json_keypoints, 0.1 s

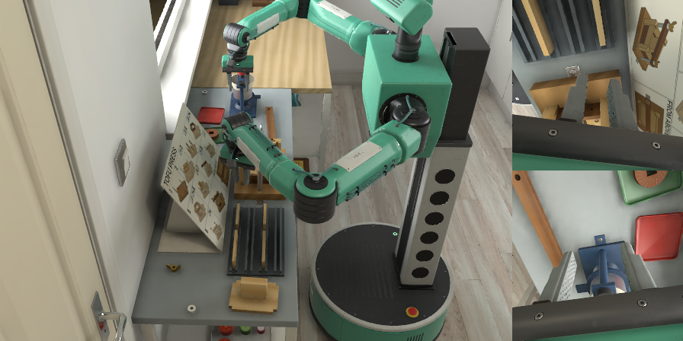R 583 -245 181, 0 0 -100, 100 0 0, 50. L 546 222 125, -2 -6 -100, 94 -35 0, 23. Base. Camera 438 1539 1219, 4 -78 -63, -100 -4 -1
{"right": {"points": [583.2, -244.6, 300.9, 548.2, -244.7, 180.9, 618.4, -244.7, 180.9]}, "left": {"points": [548.5, 229.1, 244.8, 566.2, 214.2, 125.2, 526.2, 229.3, 125.0]}, "base": [0.0, 0.0, 0.000]}

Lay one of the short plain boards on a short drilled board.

{"right": {"points": [583.1, -244.3, 300.5, 547.9, -244.5, 180.5, 618.1, -244.6, 180.4]}, "left": {"points": [553.0, 278.1, 227.3, 574.1, 272.9, 107.4, 531.6, 277.2, 107.3]}}
